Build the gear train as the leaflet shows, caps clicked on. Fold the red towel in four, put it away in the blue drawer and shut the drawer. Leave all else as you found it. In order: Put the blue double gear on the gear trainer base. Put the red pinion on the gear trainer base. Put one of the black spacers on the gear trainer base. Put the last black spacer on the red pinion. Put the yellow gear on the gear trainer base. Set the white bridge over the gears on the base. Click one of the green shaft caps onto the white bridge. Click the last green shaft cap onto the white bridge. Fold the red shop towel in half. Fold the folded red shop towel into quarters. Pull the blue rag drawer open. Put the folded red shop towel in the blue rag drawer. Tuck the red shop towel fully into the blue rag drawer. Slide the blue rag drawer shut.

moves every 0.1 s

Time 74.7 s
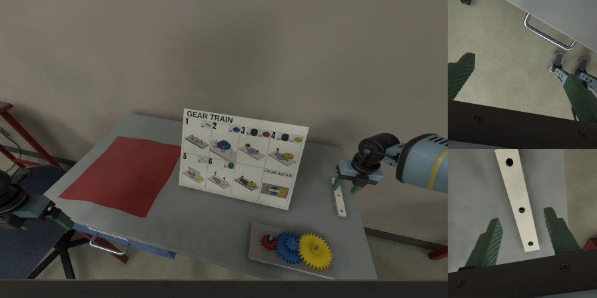C545 R607643344500600500597500475052e627558277 L376628304500600500600500501110e353549235 E500545

R499527498
R499518500
R500509500
hold
R500500500
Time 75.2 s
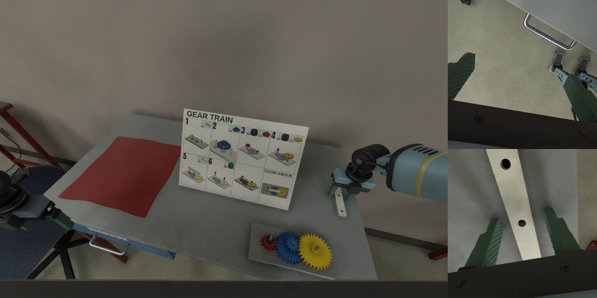C545 R607653343500600500597500475052e625562278 L376628304500600500600500501110e353549235 E500545

R500500500500500500460
R500500500500500500460
R500500500500500500460
R500500500500500500468
hold
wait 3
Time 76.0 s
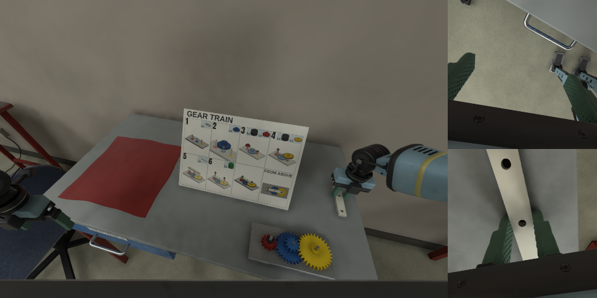C545 R607653343500600500597500475025e625562278 L376628304500600500600500501110e353549235 E500545

R500488500500506500500
R499475499500512500500
R495463496500518500500
R488459490500523500500
R478464482500525500500
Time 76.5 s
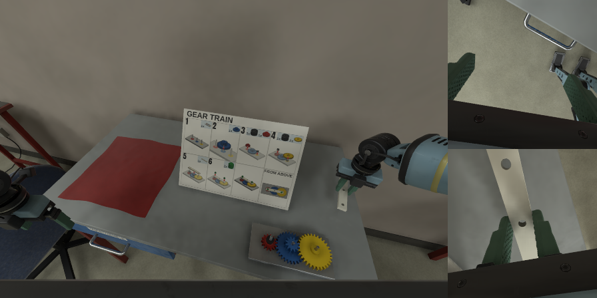C545 R605639341500600501587500451025e629556274 L376628304500600500600500501110e353549235 E500545

R469476474499526500500
R464489470499526500500
R461496469499525500500
R460500468499525501500e501499499
R460502468500526501500
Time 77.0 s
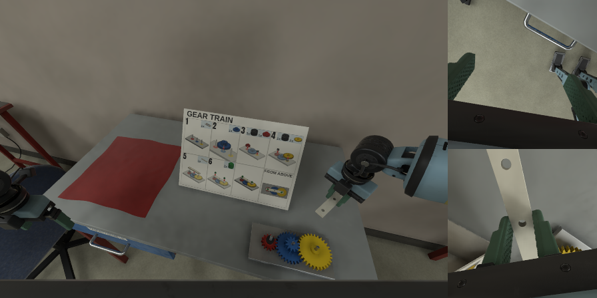C545 R585632325500600500555500417025e632553270 L376628304500600500600500501110e353549235 E500545

R460502468500526500500
R460501468499526500500
R460501468499526500500
R461502470500525501500
R471501477500519500500
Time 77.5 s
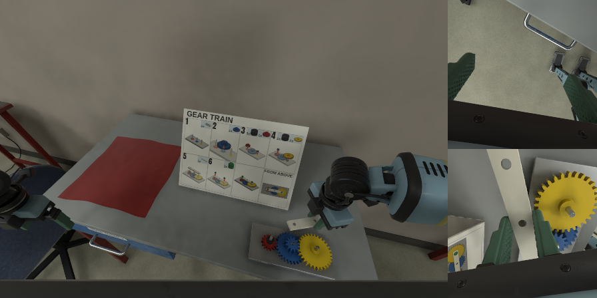C545 R566633310500600500515500401025e629558274 L376628304500600500600500501110e353549235 E500545

R481500485500513500500
R486500488500510500500e494502507
R486501489500509501500e494504506
R485500489500508501500e495521499
R485501490499507501500e493542490
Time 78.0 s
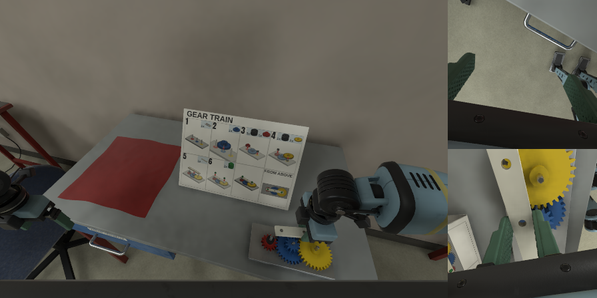C545 R556633302500600500492500400025e626563276 L376628304500600500600500501110e353549235 E500545

R487501491500506500500e490553483
R492500493500506500500e488552478
R493501493500506500500e486547478
R493501494500506500500e484542480
R495500495500505500500e487529486
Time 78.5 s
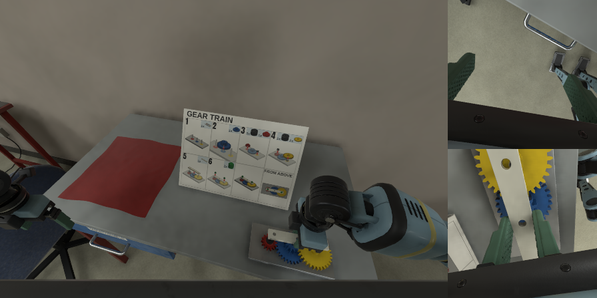C545 R550634297500600500480500402025e619589266 L376628304500600500600500501110e353549235 E500545

Re494513493
R500500500
hold
hold
hold
hold
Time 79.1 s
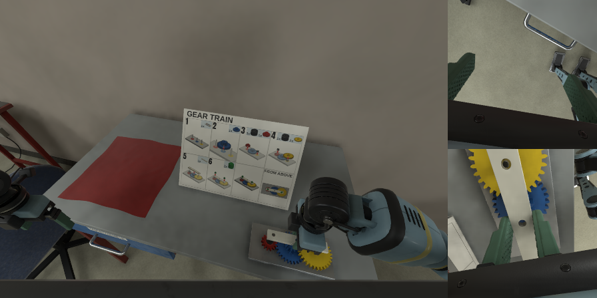C545 R550634297500600500478500402025e618592264 L376628304500600500600500501110e353549235 E500545

R500502501
R499505501
R499506501500500499500
R499505501501500499500
R500505501
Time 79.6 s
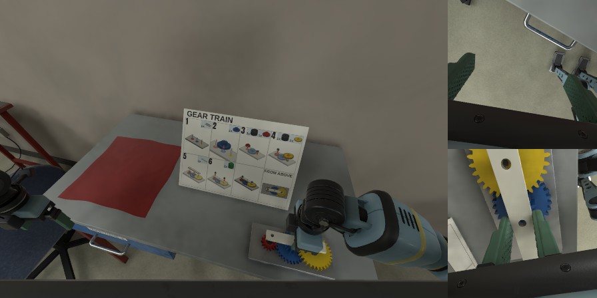C545 R549636297501600501478501402025e617593264 L376628304500600500600500501110e353549235 E500545

R500505501
R500506500
R500506500
R500505500
R500505500
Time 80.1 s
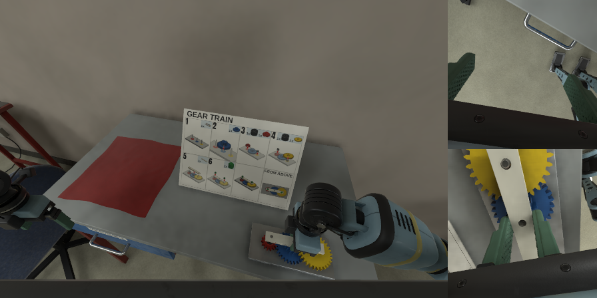C545 R549639297501600501478501402025e617594263 L376628304500600500600500501110e353549235 E500545

R500506500
R500505500
R500503500
hold
hold
R500501500500500500510
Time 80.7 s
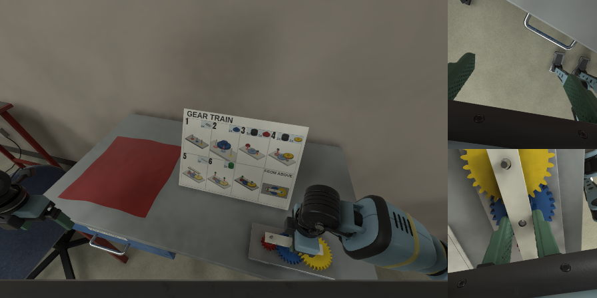C545 R549641298500600501478501402025e617594263 L376628304500600500600500501110e353549235 E500545

R500501500500500500509
hold
hold
R500492500500503500500
R500480500500508500500e490513495
